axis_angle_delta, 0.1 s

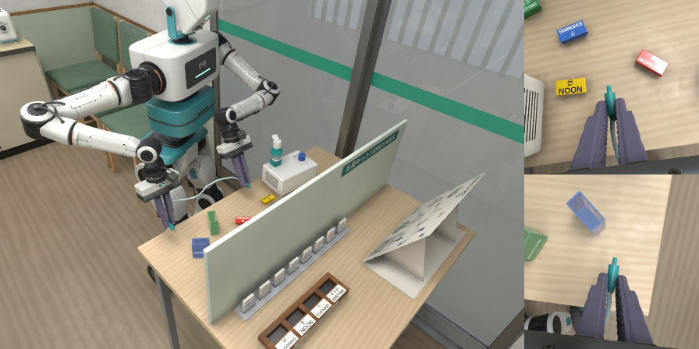R 285 -449 122, 17 -6 -98, -35 -94 0, 12. L 398 -130 105, 40 -15 -91, -36 -93 0, 12. Base. Camera 867 -1079 972, -31 73 -62, 90 42 5

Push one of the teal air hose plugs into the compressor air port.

right position: 0.8 4.4 2.1; rotation: 0.36 0.92 0.16 3.0; gripper: 0.0
left position: -1.7 3.2 1.6; rotation: 0.37 0.55 -0.75 0.7; gripper: 0.0
base: 0.0 0.0 0.0
